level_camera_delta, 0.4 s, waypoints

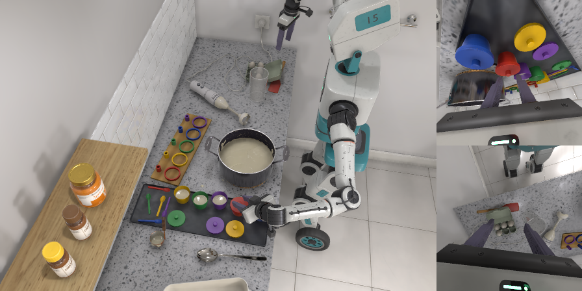R 309 1126 1568, -6 100 4, -58 0 -82, 85. L 78 1323 797, -43 66 62, -83 0 -56, 40. Base. Camera 2320, -1 77 63, 100 1 0

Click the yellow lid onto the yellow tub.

R501499501500500500500 L500490494491478509500 B500500500
